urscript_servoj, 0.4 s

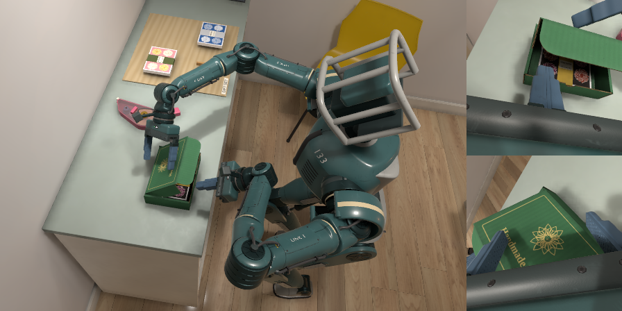R joints 92 22 -91 67 -55 58 -12, 578 19 117, 4 71 -71, 74 -49 -45, 110. L joints 112 33 -114 140 -143 86 114, 435 94 124, 84 -5 -55, -5 -100 2, 0. Torso joints 280. Camera 382 624 1103, -3 -55 -83, -99 -8 9
servoj([1.5997, 0.3827, -1.5912, 1.1721, -0.9555, 1.0185, -0.2071]) # right
rq_move(0) # right
servoj([1.9475, 0.5716, -1.9916, 2.4437, -2.4940, 1.5022, 1.9928]) # left
rq_move(255) # left
set_torso([0.280])

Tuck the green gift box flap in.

servoj([1.6011, 0.3824, -1.5920, 1.1731, -0.9568, 1.0180, -0.2064]) # right
servoj([1.9959, 0.3709, -1.7939, 2.2345, -2.1332, 1.4975, 1.9027]) # left
rq_move(254) # left
